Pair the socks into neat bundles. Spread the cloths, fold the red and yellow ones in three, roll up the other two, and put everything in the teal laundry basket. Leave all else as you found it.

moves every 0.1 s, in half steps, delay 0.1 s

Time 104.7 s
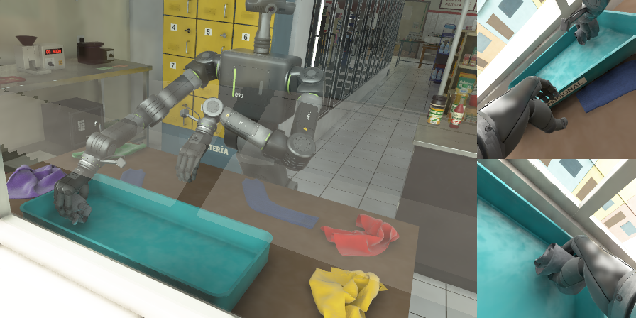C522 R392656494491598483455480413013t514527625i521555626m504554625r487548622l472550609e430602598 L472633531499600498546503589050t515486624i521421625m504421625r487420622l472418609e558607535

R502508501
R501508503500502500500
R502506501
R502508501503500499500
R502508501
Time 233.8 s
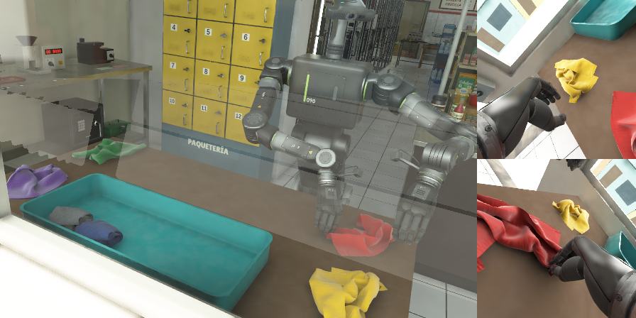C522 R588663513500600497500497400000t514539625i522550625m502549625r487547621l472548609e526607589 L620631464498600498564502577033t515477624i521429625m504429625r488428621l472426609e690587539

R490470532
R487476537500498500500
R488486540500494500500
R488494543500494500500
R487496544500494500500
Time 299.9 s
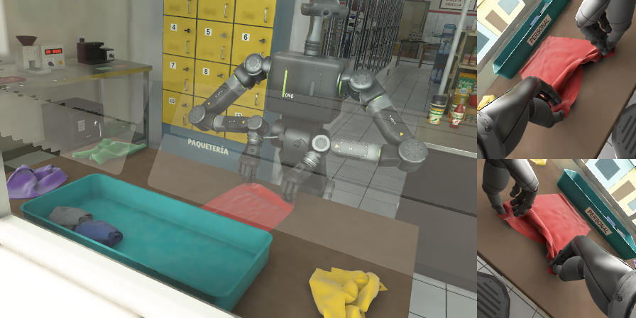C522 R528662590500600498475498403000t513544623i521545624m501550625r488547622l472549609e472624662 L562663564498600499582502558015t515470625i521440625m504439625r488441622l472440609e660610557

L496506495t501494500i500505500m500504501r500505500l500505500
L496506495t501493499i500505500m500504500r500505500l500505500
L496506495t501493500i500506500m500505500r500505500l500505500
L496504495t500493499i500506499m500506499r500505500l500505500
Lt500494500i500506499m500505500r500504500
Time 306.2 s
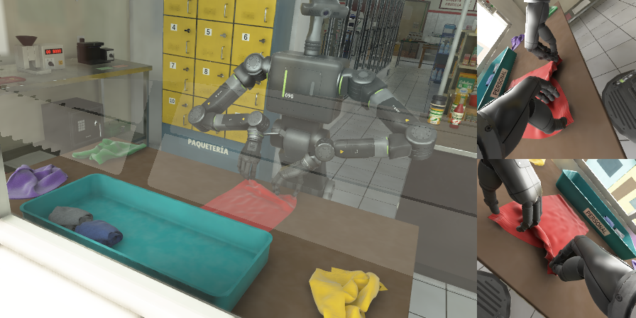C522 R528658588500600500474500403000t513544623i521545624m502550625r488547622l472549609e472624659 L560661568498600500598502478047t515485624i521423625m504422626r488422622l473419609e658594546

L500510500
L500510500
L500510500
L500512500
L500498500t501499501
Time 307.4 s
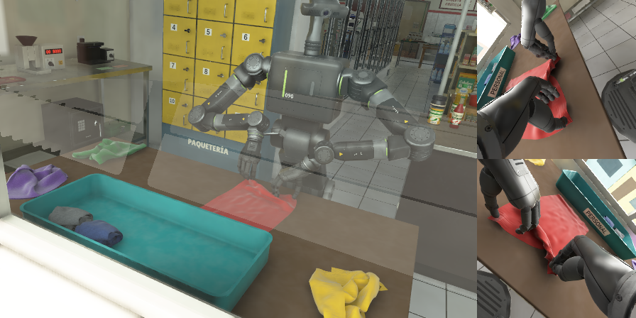C522 R528658589500600500474500403000t513544623i521545624m502550625r488547622l472549609e472624659 L560663569498600500598502478047t515484625i521423625m504422626r488422622l473419609e658595546

L500504500
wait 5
Lt500495500i500504501m500506500r500505500l500504500
hold
Li500505500m500506500r500505500l500504500
Lt500495500i500507500m500506500r500505500l500504500
Lt500495500i500507500m500506500r500505500l500504500
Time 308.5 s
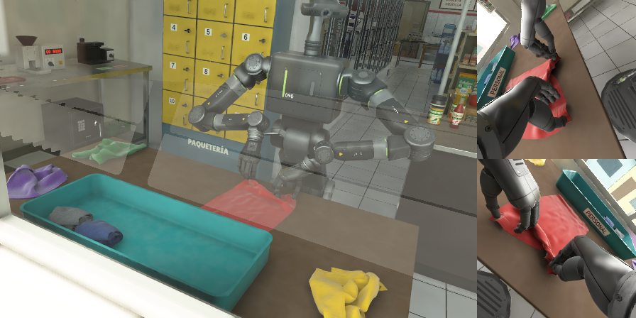C522 R528658589500600500474500403000t513544623i521545624m502550625r488547622l472549609e472624659 L560663568498600500598502478039t515482625i521428626m504429626r488427622l473424609e658595546

Lt500495500i500506500m500506500r500505500l500504500
Lt500495500i500507500m500506500r500505500l500505500
Lt500494500i500507500m500506500r500505500l500505500
Lt500494500i500507500m500506500r500506500l500505500
Lt500494499i500508499m500506499r500506500l500505500
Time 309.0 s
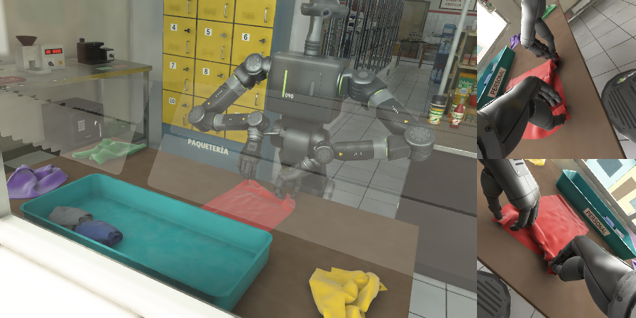C522 R528658589500600500474500403000t513544623i521545624m502550625r488547622l472549609e472624659 L560663568498600500598502478023t515476625i521438626m504439626r488435622l472431609e658595546

Lt500493499i500507499m500506499r500506500l500505500
Li500507500m500506500r500506500l500506500
L500504500i500505500m500505500r500506500l500506500
Lt501496500i500506499m500505500r500506500l500506500
Lt501495500i500506498m500506499r500506500l500506500
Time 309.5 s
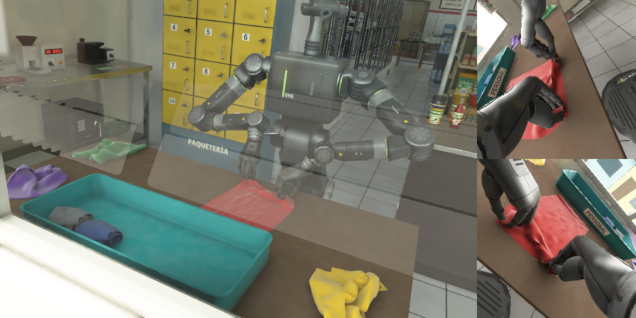C522 R528658589500600500474500403000t513544623i521545624m502550625r488547622l472549609e472624659 L560663569498600500598502478009t514471624i521447626m504447626r488445622l472440609e658595546

L502506501m500506499r500506500l500506500
Lt502487497i499508497m501504498r500505499l501508500
L500504500t503473490i498514494m501507496
L500504500t505464482i497520490m501509494
Lt506467484r500501500
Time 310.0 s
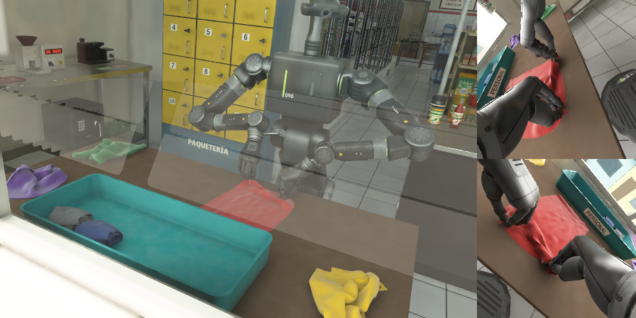C522 R528658589500600500474500403000t513544623i521545624m502550625r488547622l472549609e472624659 L560663569498600500598502478000t513465623i521452625m504451625r488453621l473450610e658595547

Lm501510495
L500504500t507468484i497520490
Lm501511495
Lt507467484
Lm500512495
hold
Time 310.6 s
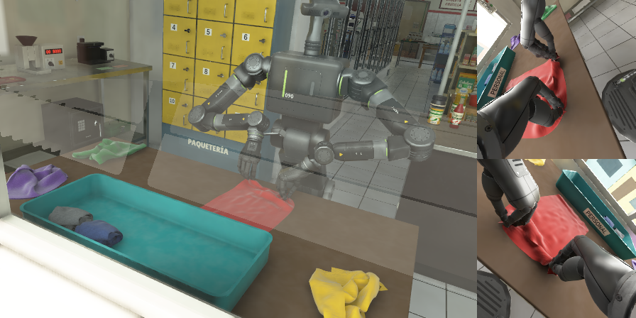C522 R528658589500600500474500403000t513544623i521545624m502550625r488547622l472549609e472624659 L560663569498600500598502478000t513463623i521453624m507451625r488453621l473451610e658595547

hold
Lt507467484m501511494
hold
hold
hold
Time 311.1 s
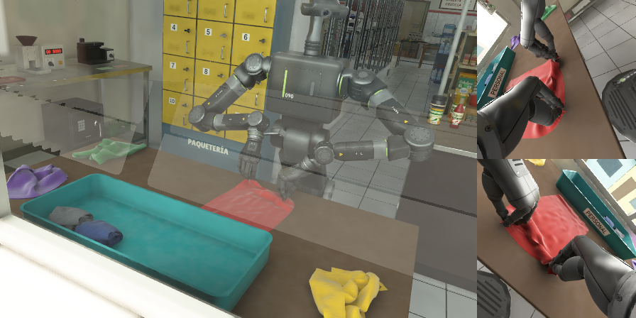C522 R528658589500600500474500403000t513544623i521545624m502550625r488547622l472549609e472624659 L560663569497600500598502478000t512461623i521454624m505452626r488454621l473451610e658595547

hold
hold
hold
hold
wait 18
R497496498 L503496499504508498500
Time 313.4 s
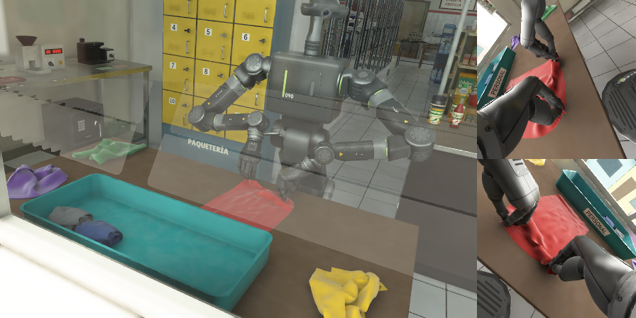C522 R528658589500600500474500403000t513544623i521545624m501550625r488547622l472549609e472624659 L560663569497600500598502478000t512461623i522453625m506451626r488454621l473451610e658595547

R496492495503500499500 L505484496504514498500
R492486490506500499500 L503468492507522497500
R492482487507500497500 L503458492508526498500
R488480485507500497500 L500454490508528498500
R490478483508500498500 L498456489507524497500
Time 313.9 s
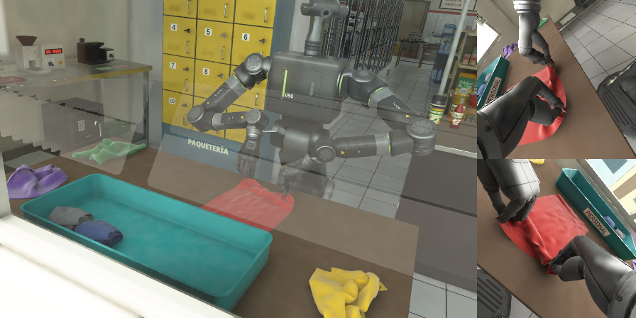C522 R527655587501600504474504403000t513544623i521545624m502550625r488547622l472549609e471623657 L561657567500600505593502462000t512460623i522452625m506450627r488454621l473451610e657589544

R488476482508500498500 L491456484507516497500
R487474479508500498500 L487460479507508497500
R484474477508500498500 L482464473507504497500
R484474477508500498500 L478468468504502498500
R482478476508500498500 L477472465504502498500
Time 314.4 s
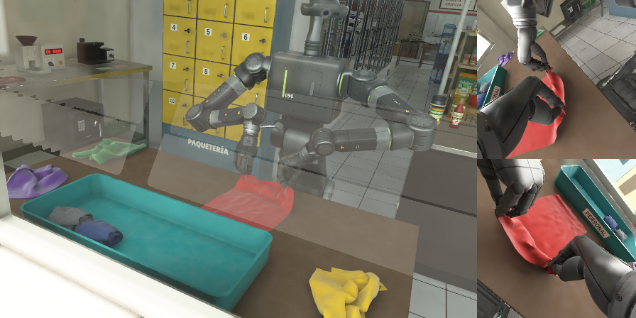C522 R523649581503599511474512404000t513544623i521545624m502550625r488547622l472549609e470621650 L558646562503599511588503453000t512460622i522452625m506450627r488454621l473451610e653584541

R484482474507500497500 L477476465505502496500e472488488
R482486473507500497500 L477480465505502496500
R480486472508500498500 L476484464505502496500
R482490473508500498500 L476488467504502498500
R484492477507502497500 L480490472504502498500
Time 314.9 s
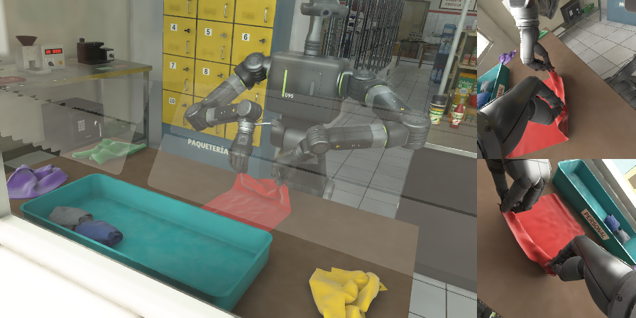C522 R518645574505598519475519405000t513544623i521545624m502550625r488547622l472549609e469617643 L552641553506599515587502451000t513459622i522451625m506450627r488454621l473451610e646582538

R487494484506502499500 L486494478503502499500
R492496490503500499500 L488496485
R496498495 L494498494
R500498500
hold
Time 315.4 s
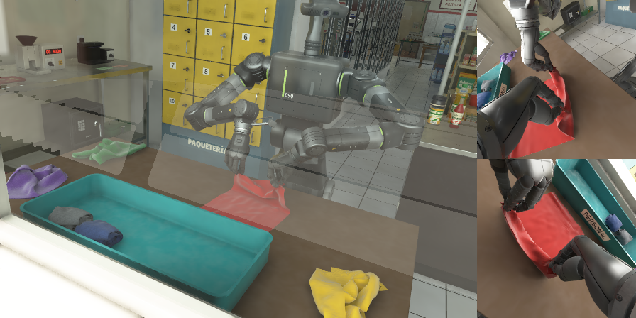C522 R516644571506597522474523406000t513544623i521545624m502550625r488547622l472549609e470616640 L549640548507598517587503450000t513459622i522451625m506450627r488454621l473451610e641583537

hold
hold
L499498502501500498500
R501498503
R502498504 L501498503
hold
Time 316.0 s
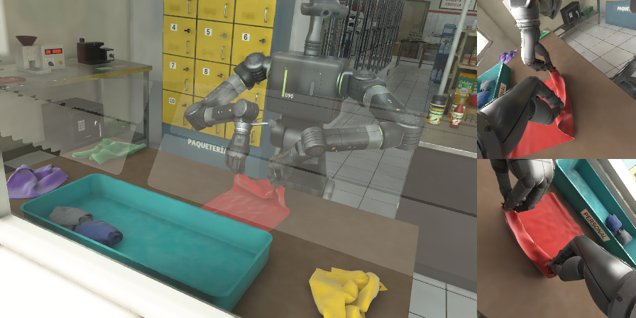C522 R516644571506597522474523406000t513544623i521545624m502550625r488547622l472549609e470616640 L549640548507598517587502450000t513459622i522451625m506450627r488454621l473451610e640583537

hold
hold
R495498497503500499500 L494498494
R491500489 L490498486500502500500
R486500481506500499500 L482500476503502499500
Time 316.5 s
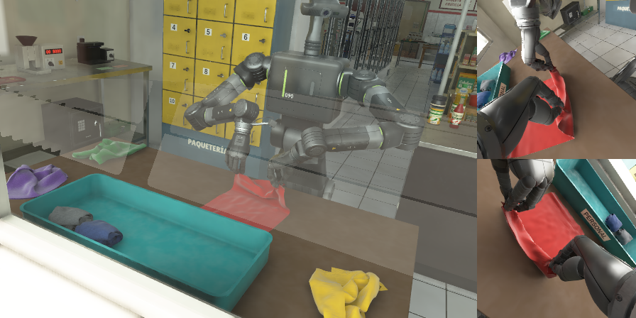C522 R516644571506597522474523406000t513544623i521545624m502550625r488547622l472549609e470616640 L549640548507598517587502450000t513459622i522451625m506450627r488454621l473451610e640583537

R482502476507500497500 L479502471504502498500
R482504473508500498500 L478504468504502498500
R484508474508502498500 L478506468504502498500e462500496
R484508477507502497500 L479506471504502498500
R484508477507500497500 L480508472
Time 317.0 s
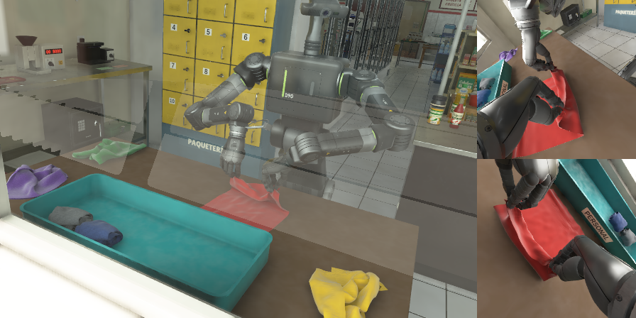C522 R512645565508595529475530408000t513544623i521545624m501550625r488547622l472549609e470614635 L544642540509597521586503449000t513459622i522451625m506450627r488454621l473451610e632584536

R486512478507500497500 L482514473502502497500
R487516479507500497500 L482520473504504498500
R486518481507500500500 L482524476504504498500
R486520481507500500500 L484528477504502498500
R490522483507500497500 L485528480504502498500
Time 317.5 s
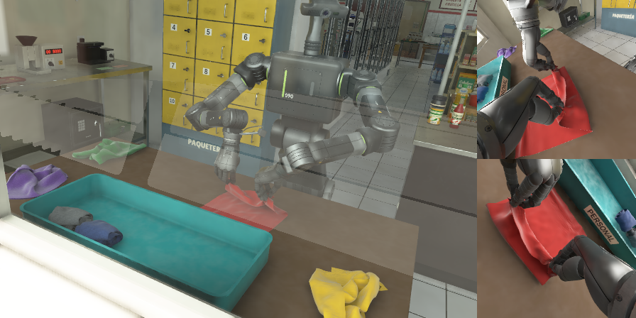C522 R508649559510593536475537410000t513544623i521545624m501550626r488547622l472549609e472613631 L539646533512596524585503447000t513459622i522451625m506450627r488454621l473451610e621587537

R491524484507500497500 L486530481504502498500
R492524487508500498500 L488530485503502495500
R491526489508500498500 L490532486503502495500
R494526491506500499500e506496487 L492530487504502498500
R494522494506502499500 L494528491504502498500
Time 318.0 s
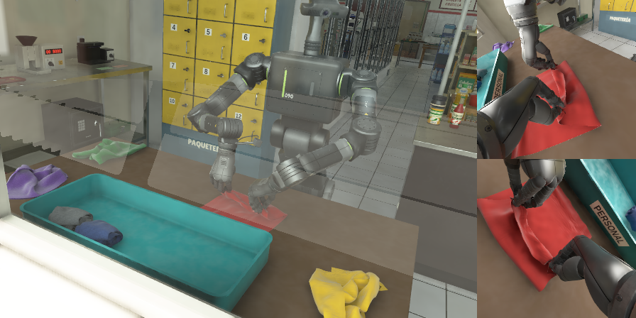C522 R505656555512590542476544414000t513544623i521545624m501550626r488547622l472549609e475613628 L535655528515595527584502445000t513459622i522451625m506450627r488454621l473451610e608591540

R496516495 L498522496
R499512497503500499500 L498516499
hold
hold
hold
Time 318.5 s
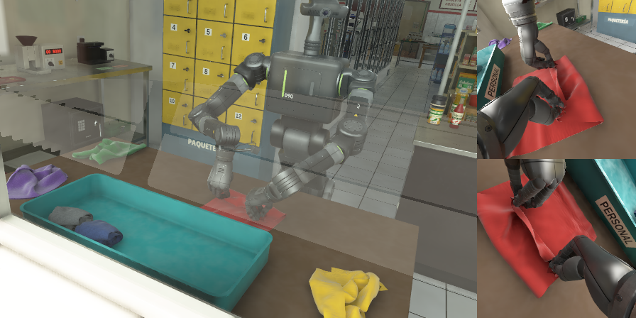C522 R504660554513588546476547415000t513544623i521545624m501550626r488547622l472549609e476613626 L534660526516594529583503445000t513459622i522451625m506450627r488454621l473451610e600593543

hold
hold
L503498502
hold
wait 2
Rt506527486i498487493m503491495r500503500l500502501 L503496502t506475487i497517491m499511493r499497501l499498500
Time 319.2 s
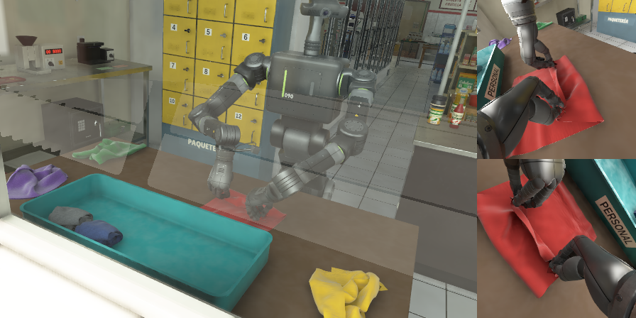C522 R504660554513588545476547415000t513544623i521545624m501550626r488547622l472549609e476613626 L534660526516594529583503445000t513459622i522451625m506450627r488454621l473451610e601593543

R500498500t504508496i500503500m502503499r499511501l498510501 L504496501499500502500t504494497i499498500m498496498r499488501l497487502
R498496499t503483501i501521502m502519500r498522501l499521501 L506496499496500502500t503517502i500479501m498481499r499473501l498474501
Rt502475502i501523501m501518500r499526501l500522500 L507496500495500504500t503526503i500475501m499478499r500472501l500477500
R500496500t502472502i501521500m502514499r501517499 L507496500495500504500t502528503i499478499m500483499r501483499
R500496500t500485501i499512500m501510500l501508499 L506498499496500502500t500514501i499487499m500488499r501492499l502492498
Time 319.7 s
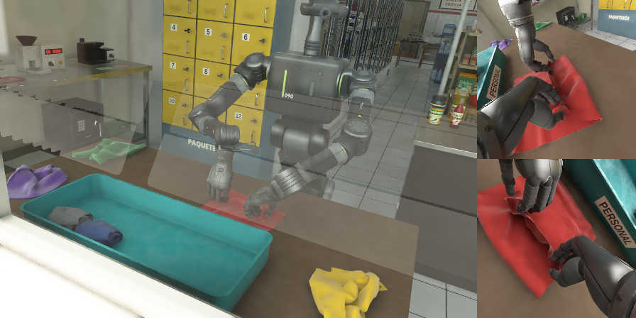C522 R504660553513588545476547415017t515532624i522563626m503565626r486568623l471568611e476613626 L535660526515595527583503444022t515471624i522434626m504433626r486429623l471428611e604593542

Rt500495500i498506500r501502499l501505499 L504498501496500502500t500504500i499495499m500494499l501495499
R500496500i498504500 L506496499496500502500l501496499
R500496500 L507496500495500504500
R500496500m500501500 L507496500495500504500
R500496500m500501500 L507498500496500502500
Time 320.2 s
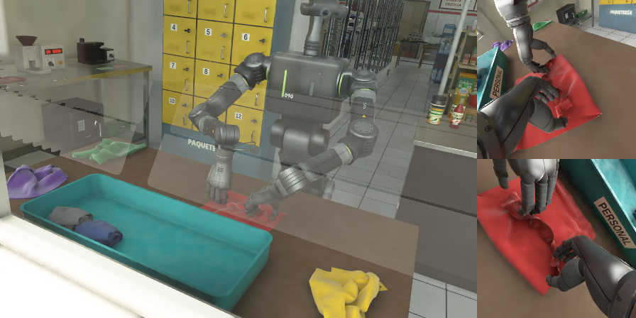C522 R504660553513588545476547415042t515518624i520576626m504575625r487575622l472577609e476612625 L537660525512597523583503444048t515484625i521422625m504422625r487422622l473420609e608593541

R500496500 L506496499496500502500e509492494
R498496499 L506496499495500504500
L506496499
Ri501499500
hold
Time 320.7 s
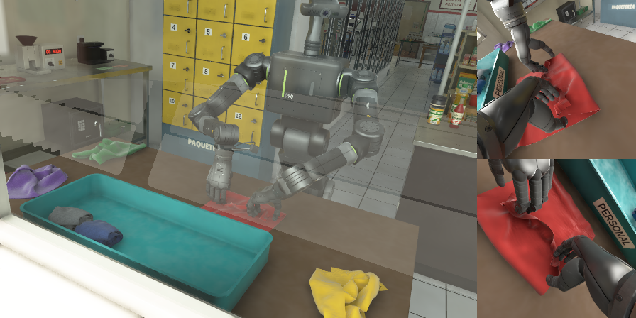C522 R503659552513588545476547415043t515518624i520576626m504576625r487575622l472577609e476612625 L538659524510598520583503444048t515484625i521422625m504422625r487422622l473420609e612592539

hold
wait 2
R497490498496500499500 L501490496495498504500
R493480493490500500500 L500480490489494505500
R489470488483500503500 L498468484486486507500
R485464483478498507500 L498460482483482510500
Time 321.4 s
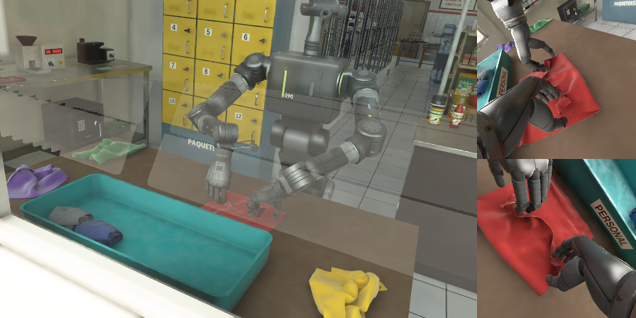C522 R503658551513590543476544414042t515518624i521575626m504576625r487575622l472577609e475612626 L538658523508598517584502446048t515484625i521422625m504422625r487422622l473420609e615591539

R481462482474494506500 L498458477484476509500
R477460484469490506500 L498460477489470505500
R475462488468488505500 L497462479492468504500
R472464488469488506500 L497464479491468503500
R472468491472490505500 L499470480492472502500e523472494
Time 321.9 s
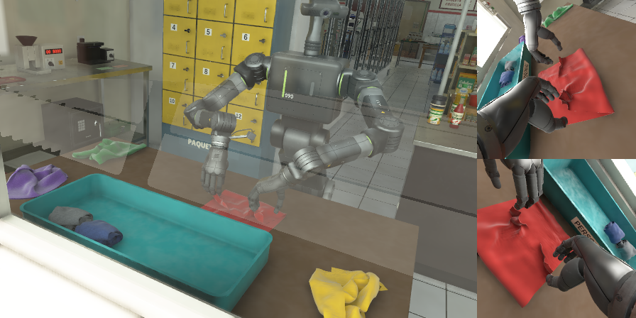C522 R497649546505598520480521404042t515518624i521575626m504576625r487575622l472577609e470610632 L537648516500600506594502466048t515484625i521422625m504422625r487422622l473420609e626586536

R473472494475492505500 L501476484494474501500e518474495
R479480495481494504500 L501480488496480502500e514482497
R485484497486496503500 L500486493496488502500
L501492496497494501500
R497496501
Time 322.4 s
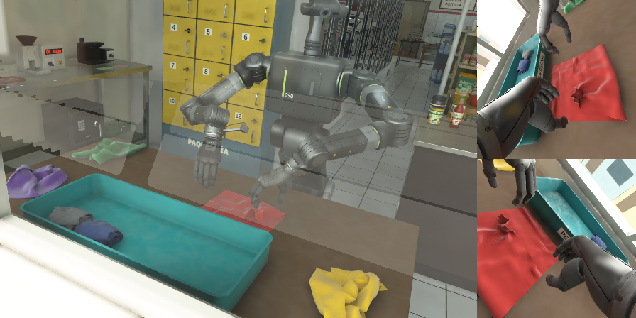C522 R491643543501600501486501401042t515518624i521575626m504576625r487575622l472577609e465610639 L536643512497600500599503485048t515484625i521422625m504422625r487421622l473420609e631581535

L501498503
hold
L499498504
L497500512500506500500
L494504523500514500500
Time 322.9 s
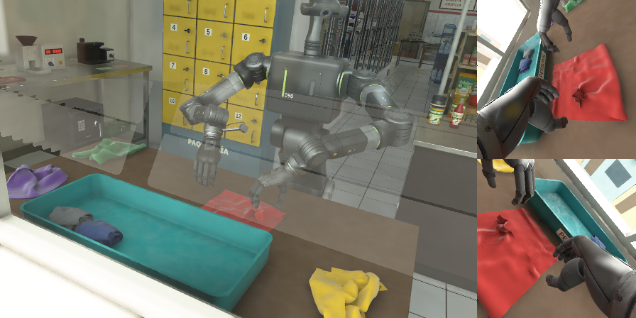C522 R490642543501600500486500401042t515518624i521575626m504576625r487575622l472577609e465610639 L536643512498600500599502486048t515484625i521422625m504422625r487421622l473420609e631580535

L490510532500524500500
L488516540500532500500
L488520540502534501500
L489524538502534501500
L490526532500532500500
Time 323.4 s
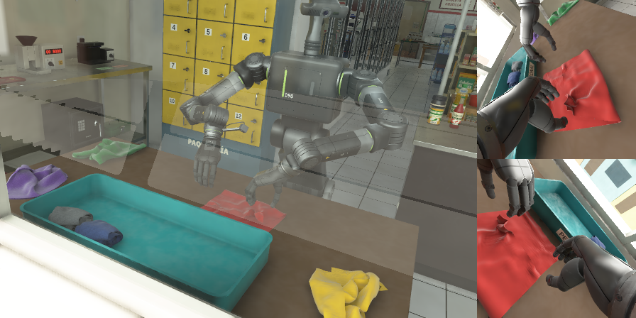C522 R490642543501600500486500401042t515518624i521575626m504576625r487575622l472577609e465610639 L533646520498600501594503465048t515484625i521422625m504422625r487421622l473420609e627584536

L493530529500530500500
L494530523500526500500
L496530517500522500500e472514505
L498522511500516500500
L500516507500510500500
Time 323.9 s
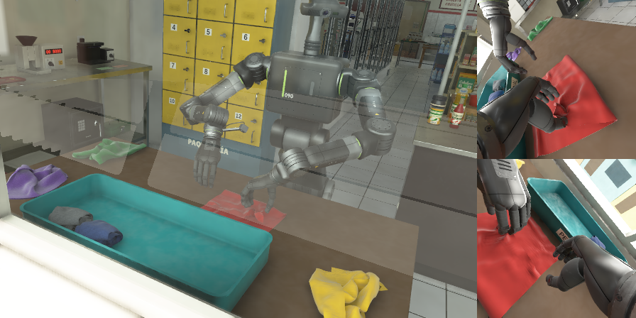C522 R490643543501600500486500401042t515518624i521575626m504576625r487575622l472577609e465610639 L531654526498600502582503442048t515484625i521422625m504422625r487421622l473420609e619590538

L501508506
hold
hold
hold
L502500501
L502506501
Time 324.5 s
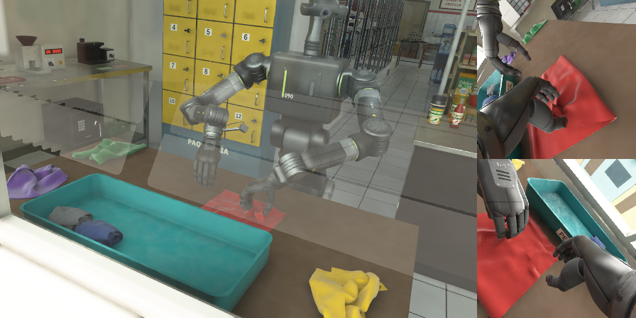C522 R490642543501600500486500401042t515518624i521575626m504576625r487575622l472577609e465610639 L531657527498600502579503439048t515484625i521422625m504422625r487421622l473420609e618591538

L500510500
L500510500
L501508503
L501508503
L502510501
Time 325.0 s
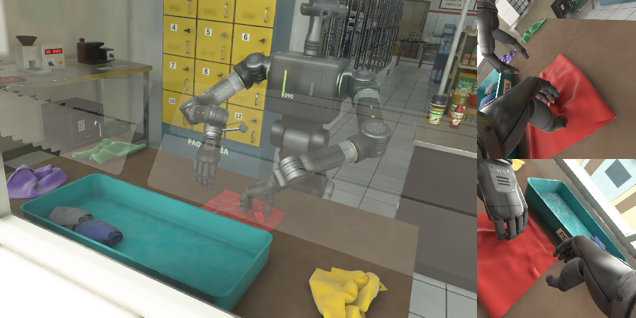C522 R490642543501600500486500401042t515518624i521575626m504576625r487575622l472577609e465610639 L531660527498600502579503439048t515484625i521422625m504422625r487421622l473420609e617592539

L502510501
L502510501
L502510501
L502510501
L502510501
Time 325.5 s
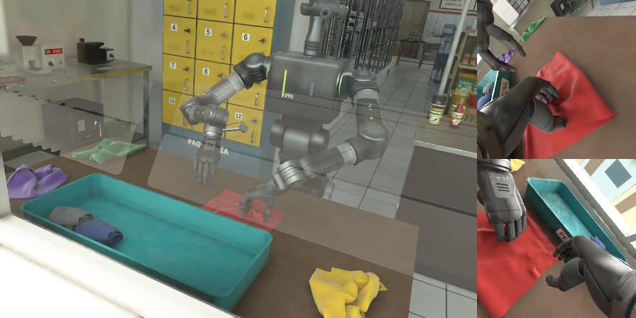C522 R490642543501600500486500401042t515518624i521575626m504576625r487575622l472577609e465610639 L531663527498600502579503439048t515484625i521422625m504422625r487421622l473420609e616594540

L502498501
Lt499499500
hold
hold
hold
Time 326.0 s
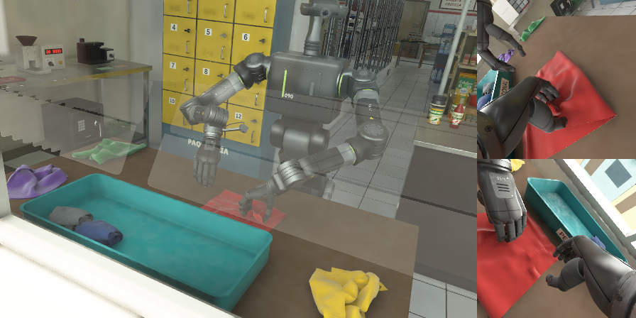C522 R490643543501600500486500401042t515518624i521575626m504576625r487575622l472577609e465610639 L531663527498600502579503439047t515484625i521422625m504422625r487421622l473420609e616594540

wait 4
L502500501
hold
hold
L502502501
hold
hold
Lt500505499i500496500m500496500r500496500l500496500
L503500499t500512499i500491500m500490500r500491500l500490500
L504500498t500520499i500486500m500486500r500486500l500490499
L507500497t500520499i500488500m500488500r500488500l501493499
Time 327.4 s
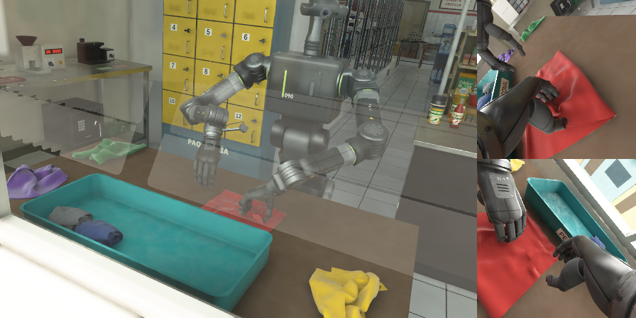C522 R490643543501600500486500401042t515518624i521575626m504576625r487575622l472577609e465610639 L531663527498600502579503439055t515487624i521418625m504418625r487417622l472414609e616594540

L508502496t500515499l500495498
L508500496t501509499
L507500497t501504500
L507500497
L505500496t500491502i500502500m500502500r500505500l500504502
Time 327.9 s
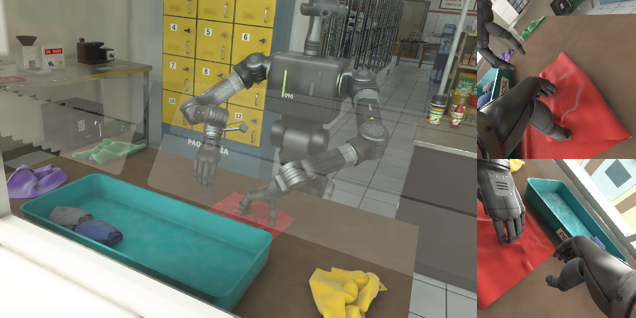C522 R490642543501600500486500401042t515518624i521575626m504576625r487575622l472577609e465610639 L532663525498600502579503439088t515509623i521406625m504406625r487406622l472405607e617594540

L506500494t500484502i500505500m500503500r500506500l500505502
L507502497t500479502i500508501m500504500
L506502499t500496500i500498500m500498500r500497500l500498499
L503502499r500495500l500496498
L502502501t501504499
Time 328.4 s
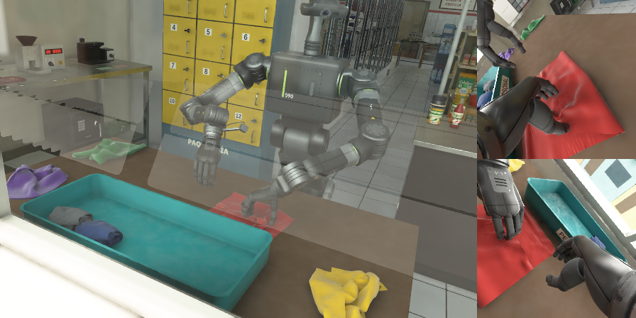C522 R490642543501600500486500401042t515518624i521575626m504576625r487575622l472577609e465610639 L534663524498600501579502439071t514496625i521411626m504409625r487410622l472409609e618594539

L502500501t501504500
Ll501501501
Lt500503500
Lt500502500l500501500
Ll500499499
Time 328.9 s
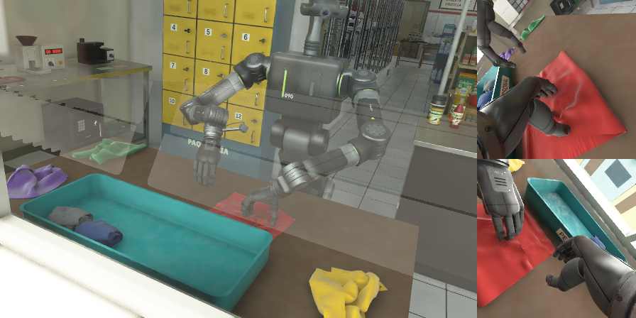C522 R490642543501600500486500401042t515518624i521575626m504576625r487575622l472577609e465610639 L534663524498600502579502439080t515501624i521407625m504406625r487406622l473406607e618594540

L501498503t500496500i500504500m500504500r500503500l500502501
L502486501t500490500i500509500m500510500r500508500l500507502
L502474501t500488500i500512500m500512500r500511500l500513502
L501460503t500488500i500512500m500512500r500511500l500514501
L501460503500496500500t500489500i500512500m500512500r500512500l500511500
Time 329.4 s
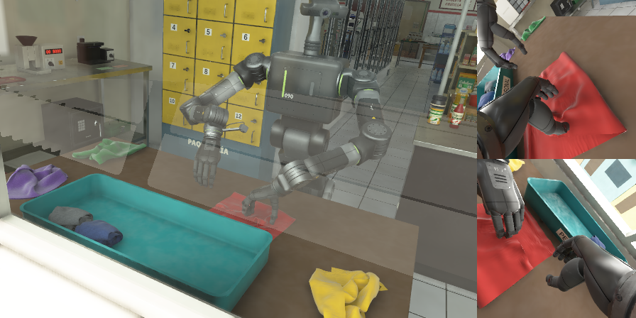C522 R490643543501600500486500401042t515518624i521575626m504576625r487575622l472577609e465610639 L534660524498600502579503439063t515493624i521415625m504415625r487414622l473414609e618593539

L503464499500484500500t500489500i500511500m500512500r500512500l500504500
L506474499500472500500t500490500i500505500m500505500r500506499l500504500
L511480495500464500500t500497500i500504500m500504500r500505499l500504500
L513482492500464500500t500497500r500502500l500503500e538482494
L514484490499464502500t500497500i500503500e539480495
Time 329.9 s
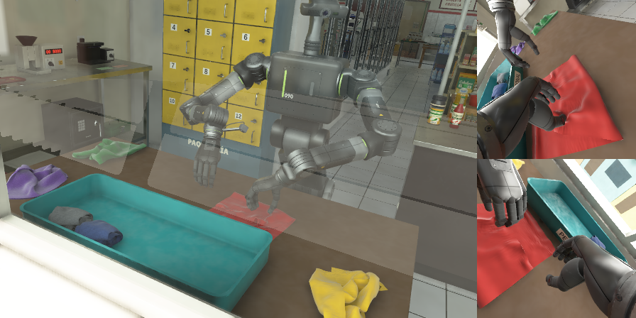C522 R490642543501600500486500401042t515518624i521575626m504576625r487575622l472577609e465610639 L535653523498600501589502454035t515478624i521429625m504428625r487428621l473426609e626589537

L515484488499464502500t500500499i501500500e538480497
L517486490502464501500t500499500e533484498
L518488488502464501500i500499500e530482499
L515492488500466500500
L514494490498464499500
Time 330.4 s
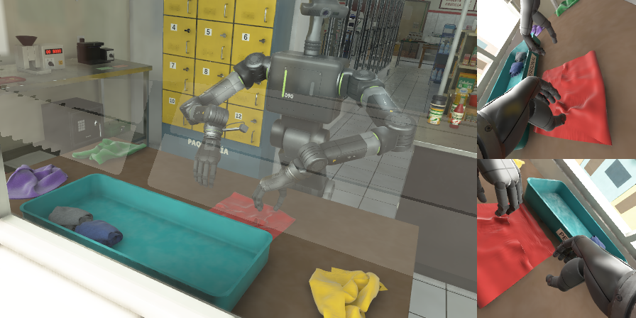C522 R490642543501600500486500401042t515518624i521575626m504576625r487575622l472577609e465610639 L539650520497600501599503485032t515477624i521430625m504430625r487429622l472427609e635584537

L512496493500464500500
L509496494500464500500
L508498496500466500500
L508498496500464500500
L508498496500464500500
